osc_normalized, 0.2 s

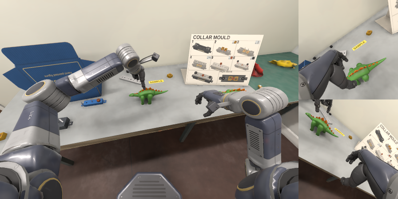R 414 -250 921, 9 2 -100, 98 17 9, 54, tips 15 12 124, 24 81 126, 7 81 125, -10 40 66, -21 39 59. L 590 31 928, -6 -20 -98, -99 -8 8, 48, tips 15 -4 124, 15 -90 125, 6 -44 74, -10 -40 66, -21 -39 59. Base. Head 0 49. Camera 112 -1 1328, 66 0 -75, 0 -100 0

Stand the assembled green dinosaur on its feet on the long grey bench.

[0.000, 0.000, 0.000, 0.000, 0.000, 0.000, -0.12, 0.000, 0.000, 0.000, 0.000, 0.000, 0.000, 0.000, 0.000, 0.000, 0.000, 0.000, 0.000, 0.000, 0.000, 0.000, 0.000, 0.003, 0.116, 0.000, 0.000, 0.000, 0.01, 0.000, 0.000, 0.000, 0.000, 0.000, 0.000, 0.000, 0.000, 0.000, 0.000, 0.000, 0.000, 0.000, 0.000, 0.000, 0.000, 0.000, 0.000, 0.000, 0.000]
